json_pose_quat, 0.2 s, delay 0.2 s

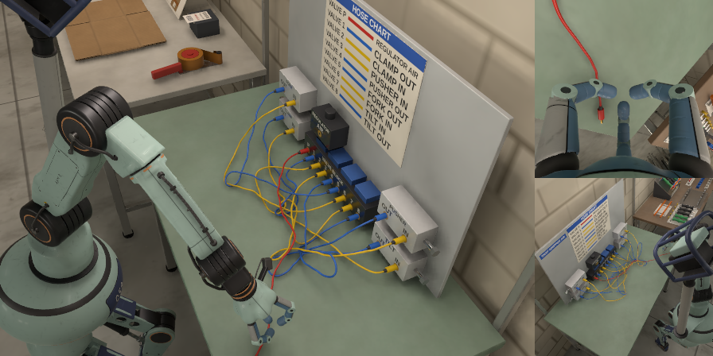R 469 -225 77, 42 -5 -91, 53 -79 29, 20, tips 0 -19 132, 15 8 131, -15 8 132. Base. Camera 447 -811 1105, 1 72 -70, 100 -2 0
{"arm": {"position": [0.469, -0.225, 0.077], "rotation": [0.092, 0.926, 0.308, 0.196], "gripper": 0.020, "thumb": [0.000, -0.019, 0.132], "index": [0.015, 0.008, 0.131], "middle": [-0.015, 0.008, 0.132]}, "base": [0.000, 0.000, 0.000]}

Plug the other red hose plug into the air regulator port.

{"arm": {"position": [0.462, -0.231, 0.087], "rotation": [0.149, 0.952, 0.083, 0.253], "gripper": 0.023, "thumb": [0.000, -0.020, 0.133], "index": [0.017, 0.009, 0.132], "middle": [-0.017, 0.009, 0.133]}}
